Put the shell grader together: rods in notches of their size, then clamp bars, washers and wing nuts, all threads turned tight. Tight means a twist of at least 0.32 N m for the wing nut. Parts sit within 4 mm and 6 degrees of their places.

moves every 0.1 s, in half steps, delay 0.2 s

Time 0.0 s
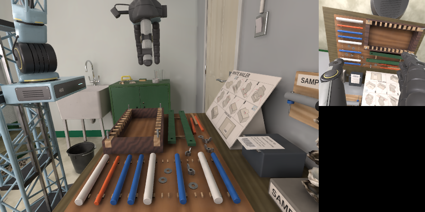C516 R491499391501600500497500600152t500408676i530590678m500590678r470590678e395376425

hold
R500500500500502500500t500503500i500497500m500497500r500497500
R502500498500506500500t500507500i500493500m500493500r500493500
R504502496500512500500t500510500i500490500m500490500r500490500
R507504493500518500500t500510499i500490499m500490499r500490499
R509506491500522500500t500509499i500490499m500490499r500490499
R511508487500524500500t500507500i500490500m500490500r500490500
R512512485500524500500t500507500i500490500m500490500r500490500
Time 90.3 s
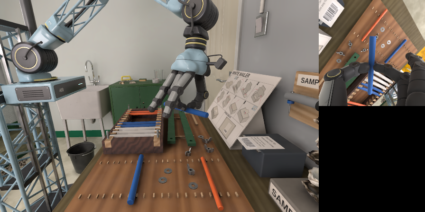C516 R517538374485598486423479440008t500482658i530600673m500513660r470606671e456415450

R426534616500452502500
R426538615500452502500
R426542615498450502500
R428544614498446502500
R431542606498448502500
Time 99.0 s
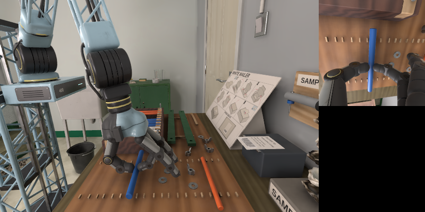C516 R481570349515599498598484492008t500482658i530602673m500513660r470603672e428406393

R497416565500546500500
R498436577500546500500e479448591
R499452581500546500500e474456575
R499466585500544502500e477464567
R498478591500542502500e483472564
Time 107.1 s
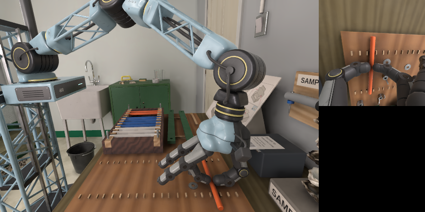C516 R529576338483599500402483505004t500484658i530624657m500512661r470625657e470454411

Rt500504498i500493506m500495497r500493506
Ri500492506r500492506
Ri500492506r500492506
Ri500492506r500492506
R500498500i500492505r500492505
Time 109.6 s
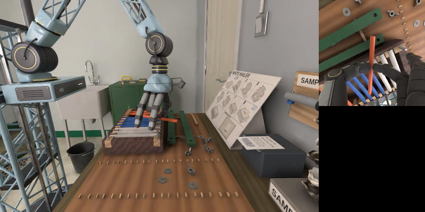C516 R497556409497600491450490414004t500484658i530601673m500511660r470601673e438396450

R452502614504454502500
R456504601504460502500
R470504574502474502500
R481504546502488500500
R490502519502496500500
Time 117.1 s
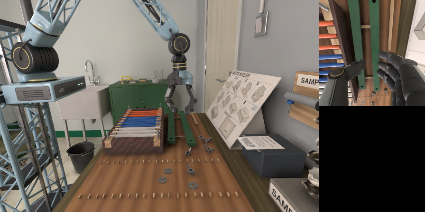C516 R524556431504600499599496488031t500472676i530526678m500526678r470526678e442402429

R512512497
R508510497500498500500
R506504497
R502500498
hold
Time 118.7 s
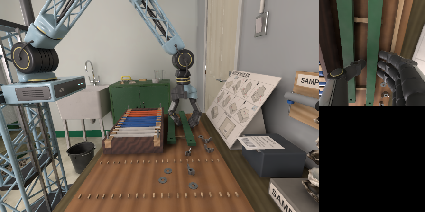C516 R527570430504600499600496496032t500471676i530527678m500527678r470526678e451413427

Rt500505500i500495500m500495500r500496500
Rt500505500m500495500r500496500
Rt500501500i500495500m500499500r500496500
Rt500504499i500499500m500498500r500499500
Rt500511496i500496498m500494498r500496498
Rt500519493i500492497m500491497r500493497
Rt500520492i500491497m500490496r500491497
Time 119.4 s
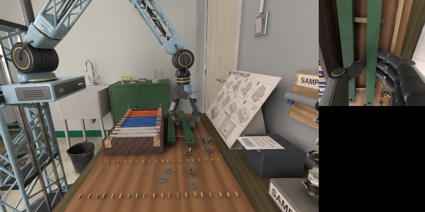C516 R527570430504600499600496496027t500473676i530523678m500523678r470523678e451412427

Ri500490497m500489497
Rr500490497
Rt500518493
Rm500489496
hold
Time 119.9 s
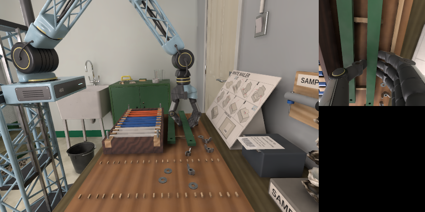C516 R527570430504600499600496496023t500476675i530523678m500523678r470523677e451413427

R500496500
R500490500
R494476501
R484454500
R464436498
R437428497
R413434495
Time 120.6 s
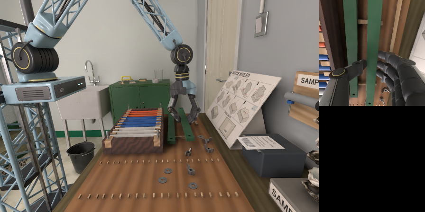C516 R525564430505600499600495496023t500476675i530523678m500523678r470523677e448409427

R395446495
R383462496
R379474495
R377484495e425454498
R377492493
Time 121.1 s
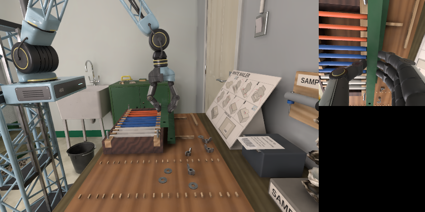C516 R501550428505600499600495496023t500476675i530523678m500523678r470523677e429392428

R379500493
R385506496
R405508498
R435506497
R466504498
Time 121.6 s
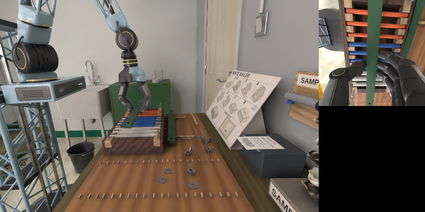C516 R470550427505600499600495496023t500476675i530523678m500523678r470523677e411381429

hold
hold
hold
R490500501
R478500502
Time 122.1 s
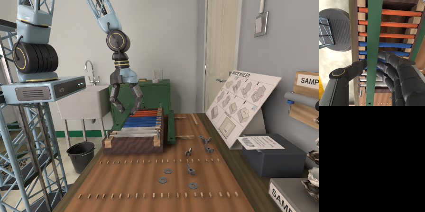C516 R464551426504600499600496496023t500476675i530523678m500523678r470523677e407380430

R464500502
R458502502
R464504502
R476508503
R488512501
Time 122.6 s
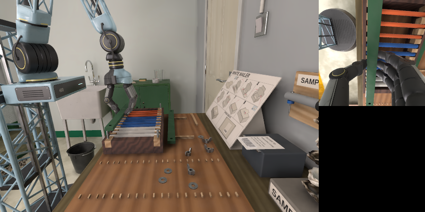C516 R457551426504600499600496496023t500476675i530523678m500523678r470523677e404378430

R494514501
R498512500
R500508500
R502504500
hold
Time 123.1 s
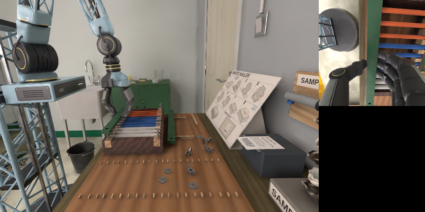C516 R454554427504600499600496496023t500476675i530523678m500523678r470523677e406379430

R500500500
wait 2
R500504500
R500512500
R500520500
R500524500t500513495i500492497m500492497r500493498
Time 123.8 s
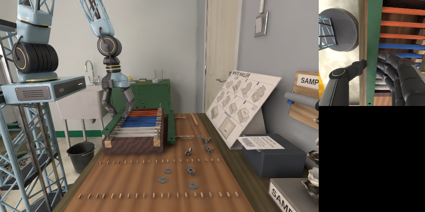C516 R454555427504600499600496496023t500476675i530523678m500523678r470523677e407379430

R500520500t500505498i500497499m500497499r500498499
R500514500t500499500i500501500m500501500r500501500
R500508500
Ri500501500m500501500r500501500
Rt500499500i500501500m500501500r500501500
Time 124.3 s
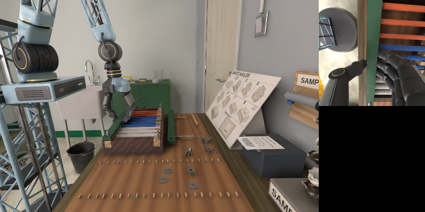C516 R454560427504600500600496496026t500474675i530523678m500523678r470524678e413382429

Rt500498500i500503500m500503500r500503500
R500498500t500498500
R500494500r500501500
R500486500t500499500
R502470500t500499500
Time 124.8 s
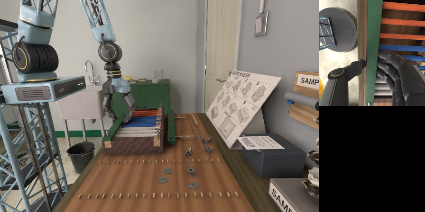C516 R454560427504600499600496496031t500472676i530526678m500526678r470527678e413382429

R508458501500502504500t500499500
R533456505501502510500r500501500
R563468507502502516500r500500501
R596488512502500518500
R614504514502500520500
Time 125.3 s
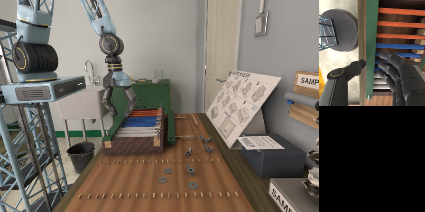C516 R457552427502600499600498495033t500471676i530527678m500527678r470527678e407379430

R624514517502502520500e600560479
R626518517502502518500
R622522515502502516500
R620522515502500516500
R616524516502500516500
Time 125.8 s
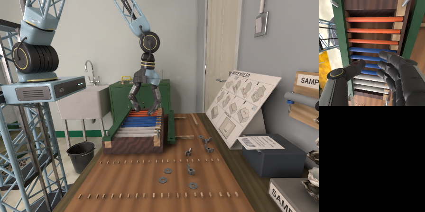C516 R485553431484599501599516494033t500471676i530527678m500527678r470527679e428391427

R606522513501500514500
R577518510501502510500
R549510507
R521504504500500502500
hold
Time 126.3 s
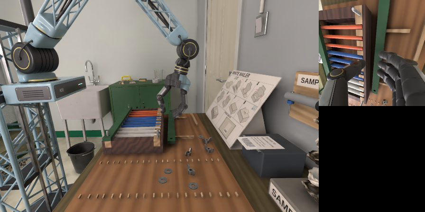C516 R512558435471596502595530493033t500471676i530527678m500527678r470527679e450411427

hold
R500500498
R500502498
R500512500
R500524500
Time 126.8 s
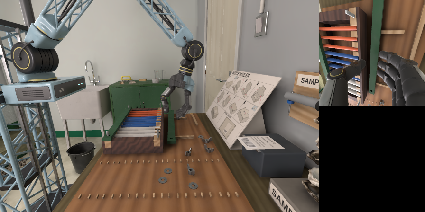C516 R514558436470595502595531493033t500471676i530527678m500527678r470527679e452413428

R500538500
R500546500
R500542500
R500530500e511516493
R504516500e507512493
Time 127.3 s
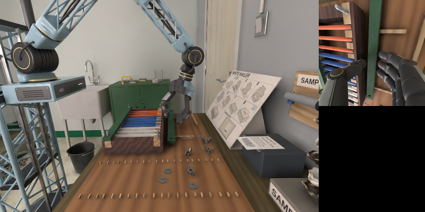C516 R514566436469595502595531493033t500471676i530527678m500527678r470527679e455417427

R508510499e506508497
R514506499e506510501
R520504498e508512499
R524504497e508514499
R526504497t500503500e508512499
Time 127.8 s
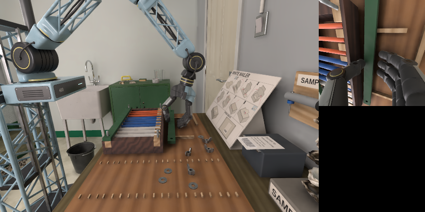C516 R516570436469595502595531493034t500469676i530527678m500527678r470527679e458421427

R518504498e508510501
R514502499500500498500t500504500e504504502
R504494500499500494500t500505499e494490501
R498486500499500490500t500506499e480474502
R488482501498500478500e462450504
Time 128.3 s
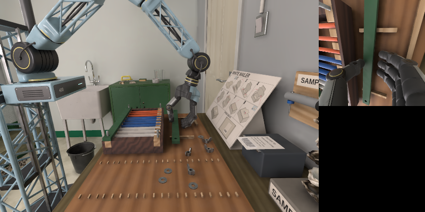C516 R521570435469595502595531493036t500468677i530527678m500527678r470527679e460424427

R482482502497500468500t500501500e448432506
R480484502497500468500t500499500
R486488501497500476500t500498500
R494496501499500486500
hold
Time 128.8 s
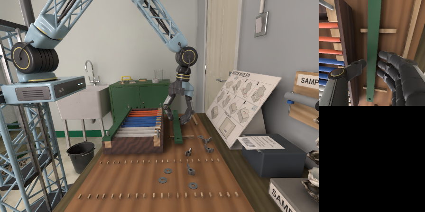C516 R518566435488599501599512493031t500472676i530527678m500527678r470527679e451412428

hold
hold
R500510502500500498500
R502518502499498494500
R502522502499498494500
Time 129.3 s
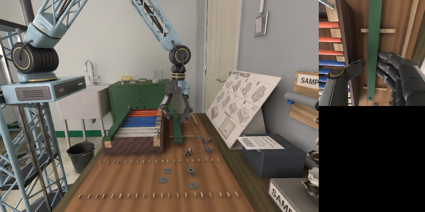C516 R518566435494600500600506493033t500471676i530527678m500527678r470527679e448409428

R500518500
hold
R500504500
hold
Rt500503500i500497500m500496500r500495499
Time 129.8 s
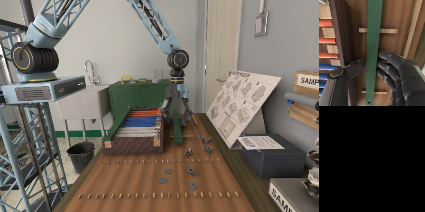C516 R518570436497600500600503494033t500471676i530527678m500527678r470527679e450410429

Rt500505500i500495500m500495500r500494499
Rm500495500r500494500
Rt500501500i500495500m500495500r500499500
Rt500503499i500499499m500498499r500498499
Rt500511496i500496498m500495498r500495498
Rt500518493i500493497m500492497r500491497
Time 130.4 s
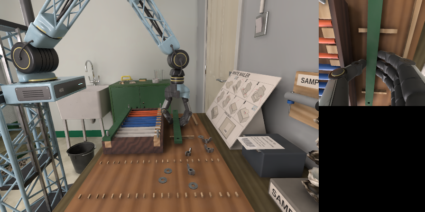C516 R518570436497600500600503494026t500473676i530523678m500522679r470523678e450410429

Rt500520492i500491497m500491497r500490497
Rt500518493m500490497
hold
Ri500490497
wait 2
R500492500
R498482498
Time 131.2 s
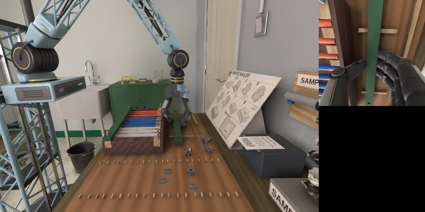C516 R518570436497600500600503494024t500475675i530523678m500522678r470522678e450410429

R491460489
R480438478500498500500
R464422462500496500500
R453420451
R459440452500498500500
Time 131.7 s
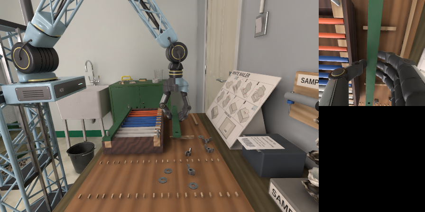C516 R516561433498600500600502495024t500475675i530523678m500522678r470522678e445405428

R470464467
R484486486500498502500
hold
hold
hold
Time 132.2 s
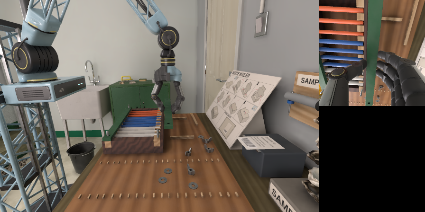C516 R508550424498600500600502497024t500475675i530523678m500522678r470522678e432395424

R490500501
R478500500
R466502502
R458502502
R464506504
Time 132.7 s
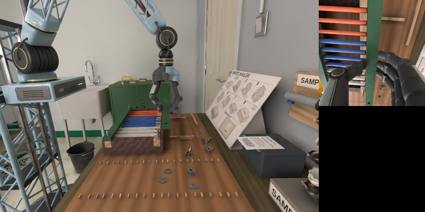C516 R505550424497600500600503497024t500475675i530523678m500522678r470522678e431395425

R476508503
R488512501
R496512500
R500512500
R500508500
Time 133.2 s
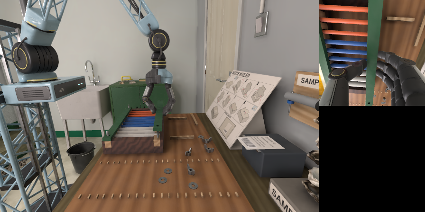C516 R498553425497600500600503497024t500475675i530523678m500522678r470522678e429393425

R500504500
hold
hold
R500506500
R500512500
R500520500
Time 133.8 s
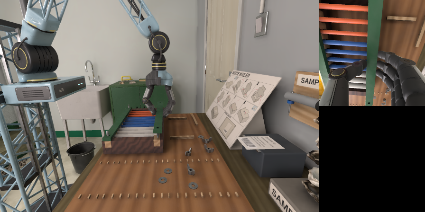C516 R498554425497600500600503497024t500475675i530523678m500522678r470522678e430394425

R500524500t500513496i500493498m500492497r500492497
R500522500t500504499i500498499m500497499r500497499
R500514500t500499500i500501500m500501500r500501500
R498506500
R498502500i500501500m500501500r500501500
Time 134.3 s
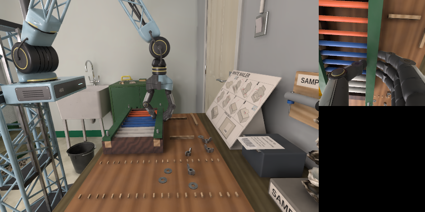C516 R499559425497600500600503497024t500475675i530523678m500522678r470522678e433396424

Rt500500499i500501500m500501500r500501500
Rt500498500i500503500m500503500r500503500
Rt500497500
R500494500t500498500
R500486500m500502500r500502500
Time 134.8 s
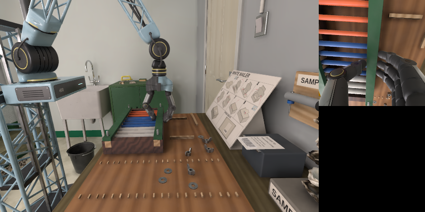C516 R498560425497600500600503497029t500473675i530525678m500525678r470525678e434397424

R502468500500500498500i500501500
R502450500500500496500e464474500
R500446500500500496500t500499501
R498458498500500496500
R500478500
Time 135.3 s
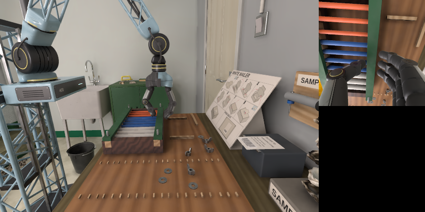C516 R499554425499600499600501497034t500471675i530527678m500528678r470527678e430393425

R500492500
hold
hold
hold
Rt500494502i500511503m500506502r500511503
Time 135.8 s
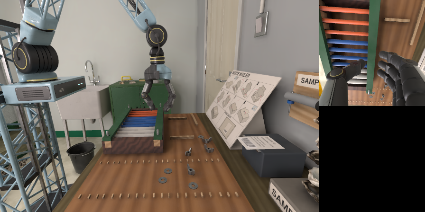C516 R499548425500600499600500497035t500470676i530528678m500528678r470528678e425390425

Rt500475506i500532506m500525505r500532506
Rt500457505i500564498m500546504r500564498
Rt500446498i500574483m500550498r500574483
Ri500555480m500538494r500554480
Rt500477495
Rt500488495i500515489r500516489
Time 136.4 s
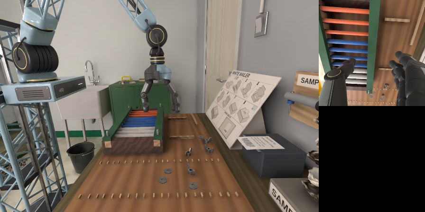C516 R499548425500600499600500497114t500432682i530588679m500570683r470588679e425390425

Rt500493497i500511491m500503499r500511492
Rt500498498m500499500r500509493
R500498498t500503499i500505496m500495500
R500498496502498500500t500508500m500492500
R501498490502496500500t500509500m500491500
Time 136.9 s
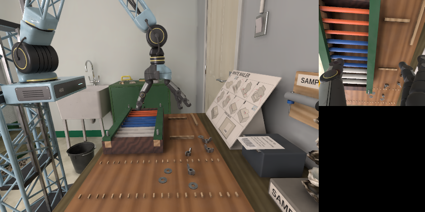C516 R499548425500600499600500497152t500408676i530622659m500590678r470621660e425390425

R500500484500494500500t500510500m500490500
R502500480500494500500t500510500m500490500
R502500478500494498500t500508500m500490500
R501500474500494498500t500506500m500489500
R501500470500492500500t500506500m500489500
